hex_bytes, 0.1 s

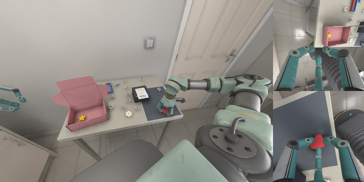R 202 536 389, 0 100 1, -58 1 -82, 28, tips 0 -21 146, 19 11 146, -20 11 147. L -538 318 267, 32 92 21, 56 -37 74, 25, tips 0 21 147, 18 -10 146, -18 -10 146. Base. Camera 1411, 0 67 75, 100 0 0

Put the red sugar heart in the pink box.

7FE8017CA800800800E92800800800800800800800800800800800800800800800D19800800800800800800800800800800800800
